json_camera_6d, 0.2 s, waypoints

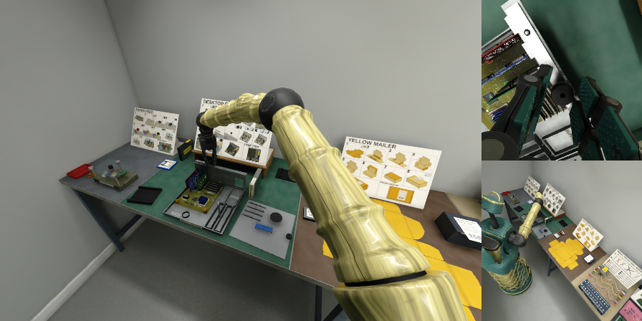R -170 -1 987, 0 82 57, 93 -21 30, 32. Base. Head -10 35. Camera 726, 0 -82 -57
{"arm": {"position": [-0.170, -0.001, 0.987], "rotation": [-0.373, -0.528, 0.763, 0.928, -0.215, 0.305], "gripper": 0.032}, "base": [0.000, 0.000, 0.000], "head": [-0.174, 0.612]}

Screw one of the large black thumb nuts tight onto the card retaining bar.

{"arm": {"position": [-0.169, -0.001, 0.988], "rotation": [-0.759, -0.368, 0.537, 0.651, -0.436, 0.621], "gripper": 0.032}, "base": [0.000, 0.000, 0.000], "head": [-0.172, 0.611]}
